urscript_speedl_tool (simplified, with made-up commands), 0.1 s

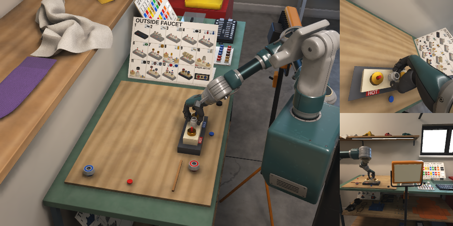R 96 1053 1342, 2 100 2, -73 0 68, 29, tips 14 25 124, 24 69 125, 6 69 125, -10 41 63, -21 40 56. Base. Camera 1152, 0 60 80, 100 0 0

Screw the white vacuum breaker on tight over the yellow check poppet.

speedl(in_tool([0.003, 0.002, 0.002, 0.08, 0.01, -0.25]), a=5)
rq_move(191)
set_thumb([0.001, -0.032, -0.002])
set_index([0.000, -0.030, 0.000])
set_middle([0.000, -0.020, 0.000])
set_ring([0.000, 0.000, 0.000])
set_little([0.000, 0.000, 0.000])
set_base([0.000, 0.000, 0.00])
